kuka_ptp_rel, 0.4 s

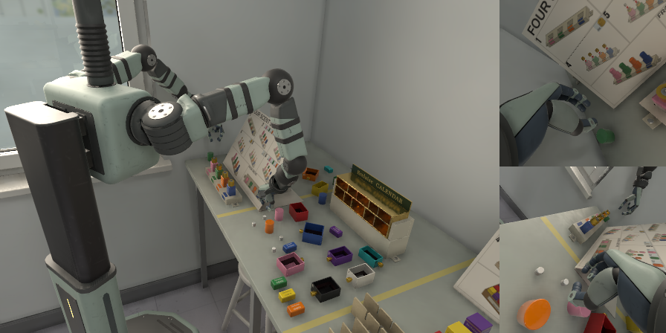R joints 112 25 -22 104 -48 -6 -87, 411 -287 52, -1 0 -100, 48 88 -1, 12, tips 14 22 90, 14 56 91, 5 37 63, -9 34 55. L joints 111 0 -2 71 -20 -6 -22, 646 137 124, -1 0 -100, -86 50 0, 22, tips 12 -22 105, 20 -57 106, 5 -57 105, -8 -33 56. Torso joints 817. Base. Camera -420 -781 708, 74 50 -46, 57 -82 2

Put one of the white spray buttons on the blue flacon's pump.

R: PTP_REL {A1 -1.58, A2 0.26, A3 0.74, A4 -1.02, A5 0.02, A6 0.47, A7 -0.11}
R: GRIP(11.4)
L: PTP_REL {A1 -0.07, A2 -0.01, A3 0.01, A4 -0.13, A5 0.01, A6 -0.07, A7 0.03}
L: GRIP(22.1)
